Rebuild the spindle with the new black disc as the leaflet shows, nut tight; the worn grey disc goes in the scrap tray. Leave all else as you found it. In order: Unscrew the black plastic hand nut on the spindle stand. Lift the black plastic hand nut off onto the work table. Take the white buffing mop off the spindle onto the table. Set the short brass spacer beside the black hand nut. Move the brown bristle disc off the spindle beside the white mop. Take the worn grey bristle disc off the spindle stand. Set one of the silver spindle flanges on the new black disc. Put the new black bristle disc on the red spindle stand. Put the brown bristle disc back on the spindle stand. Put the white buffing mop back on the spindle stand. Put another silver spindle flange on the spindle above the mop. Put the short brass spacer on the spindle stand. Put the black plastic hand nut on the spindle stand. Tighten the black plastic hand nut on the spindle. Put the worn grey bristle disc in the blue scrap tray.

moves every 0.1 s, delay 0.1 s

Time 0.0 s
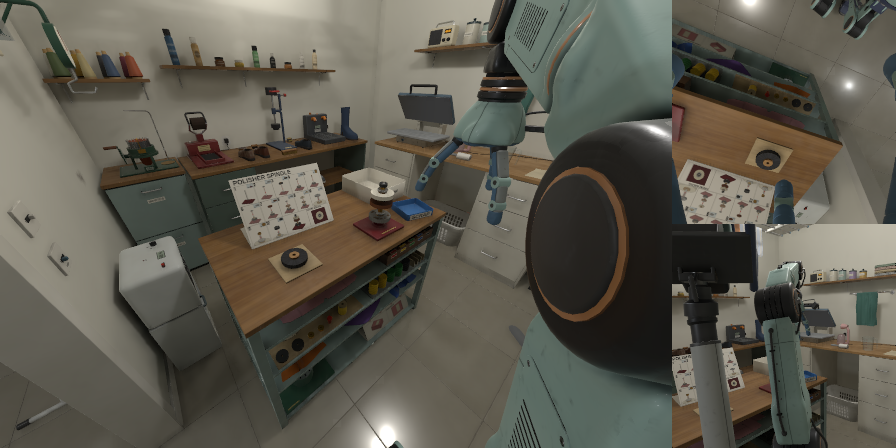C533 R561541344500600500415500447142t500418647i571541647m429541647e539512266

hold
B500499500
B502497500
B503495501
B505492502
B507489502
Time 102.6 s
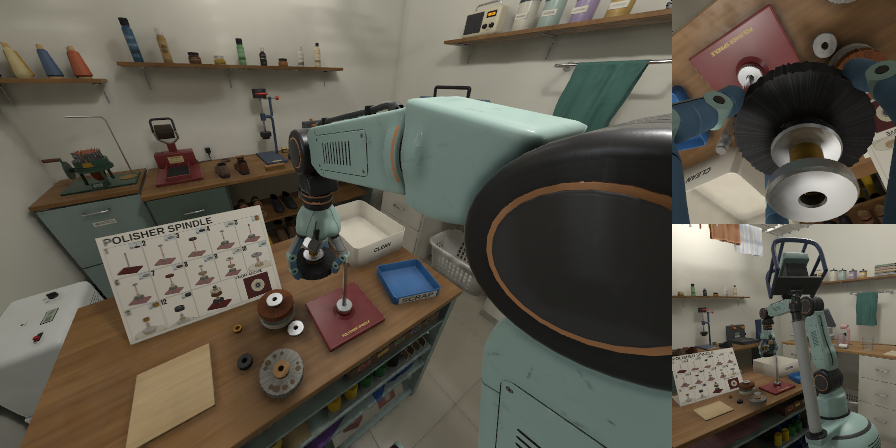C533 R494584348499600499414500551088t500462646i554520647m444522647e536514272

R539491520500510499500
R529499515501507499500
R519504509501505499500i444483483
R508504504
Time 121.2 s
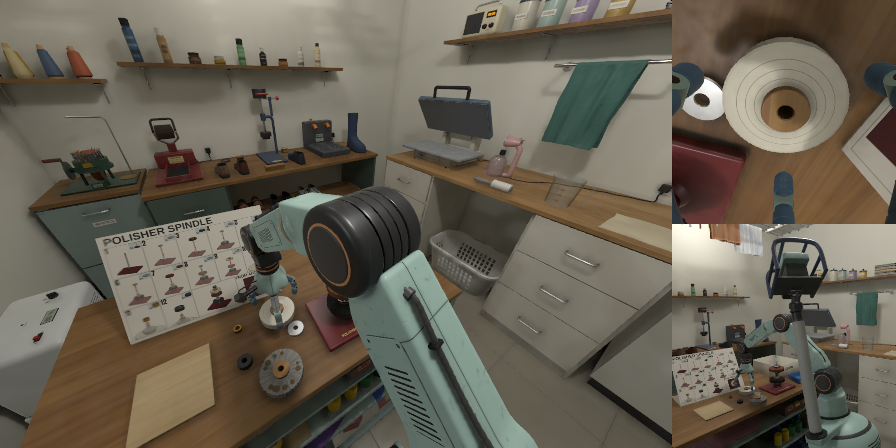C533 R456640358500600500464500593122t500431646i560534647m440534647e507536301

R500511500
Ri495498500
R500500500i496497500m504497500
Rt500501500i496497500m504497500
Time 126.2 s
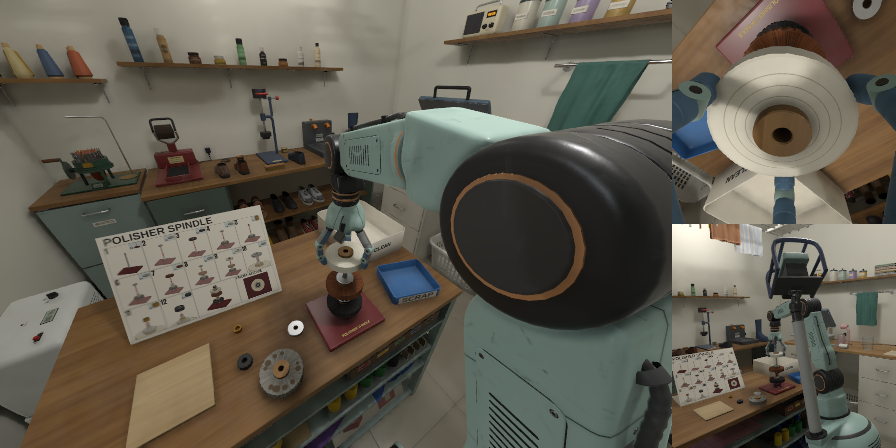C533 R506591359501600499422502563094t500444646i547527646m453528647e535515278

R500524500
R500524499
R500519499
R500511500
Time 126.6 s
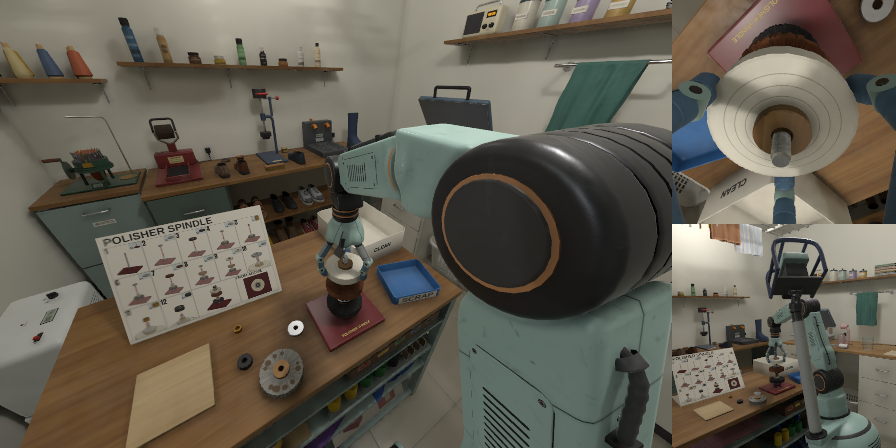C533 R506601359501600499422502563094t500444646i547527646m453528647e534516280

R500505500
hold
hold
Rt500535494i453472482m548473482
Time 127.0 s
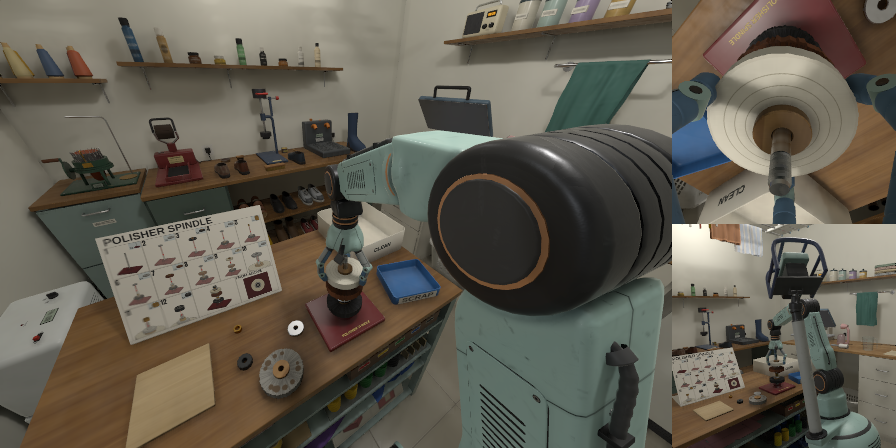C533 R506604359501600499422502563094t500444646i547527646m453528647e534516281

Rt500522500i469482496m531483496
Rt500499504i495497505m506497505
Rt500482502i513508503m487507503
Rt500476499i520512499m480511499
Rm482510497
Ri514508497m486508497
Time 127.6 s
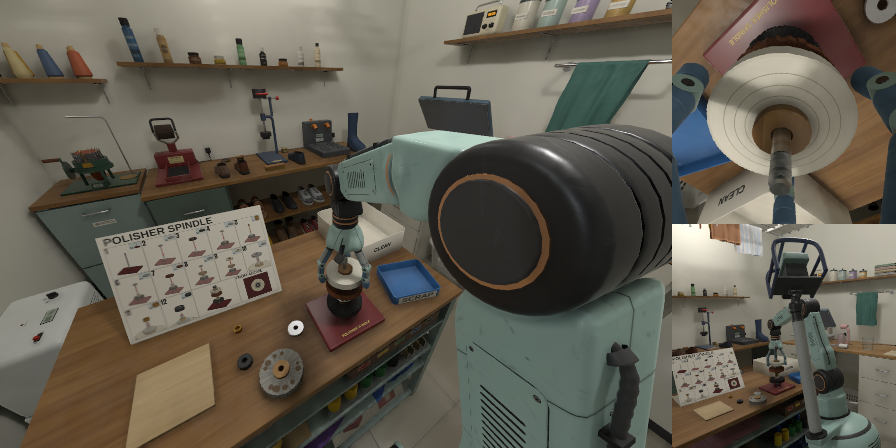C533 R506604359501600499422502563121t500428649i557533650m443533650e534516281

Ri507504498m493504498
Rt500498499
hold
R500496500t500507500i490494500m510494500
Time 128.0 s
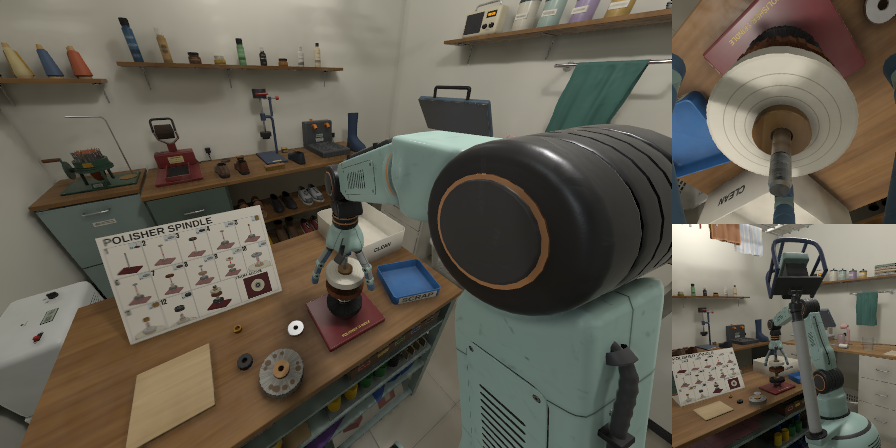C533 R506605359501600499422502563142t500419647i571541647m429541647e534516281

R500488500t500510501i495497502m505497502
R500476500t500519504i478487505m522487505
R500466500t500502499i498499499m502499499
R496461499t500505498i496498497m504497497
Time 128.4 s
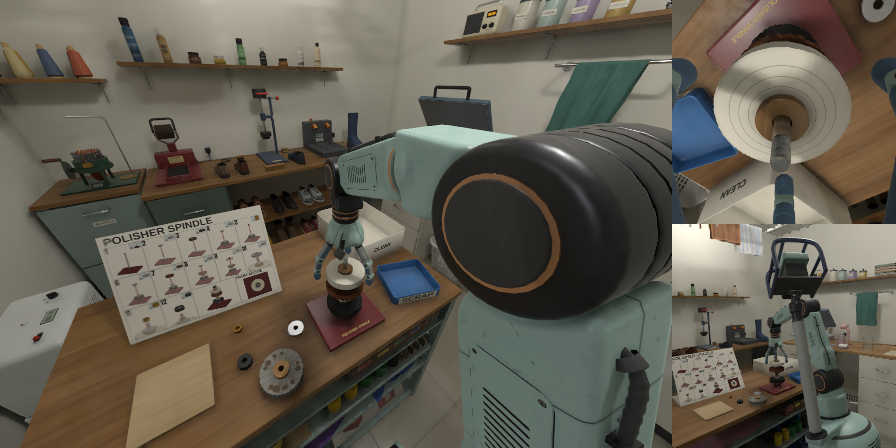C533 R506599359501600499422502563127t500429648i562536649m438536649e534516280

R490461497t500502497i500500496m500500496
R478471493500499500500t500507499i494497498m506497498
R463486487500498500500t500509500i491495500m509495500
R453498483500497500500t500510500i490494500m510494500
